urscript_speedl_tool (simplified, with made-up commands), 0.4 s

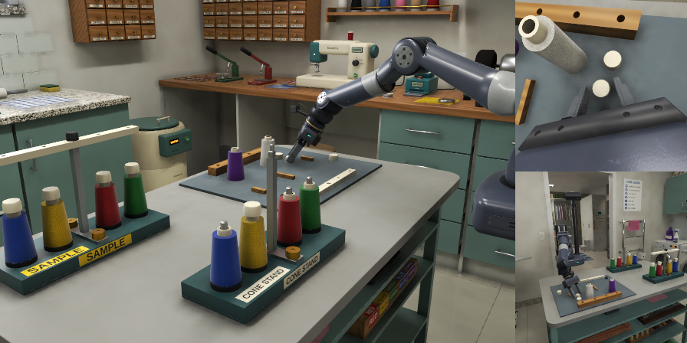R 108 447 1554, -55 83 8, 14 0 99, 48. Base. Camera 1274, 0 31 95, 100 1 0

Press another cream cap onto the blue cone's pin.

speedl(in_tool([-0.001, 0.000, 0.000, -0.01, 0.02, 0.02]), a=5)
rq_move(242)
set_base([0.000, 0.000, 0.000])
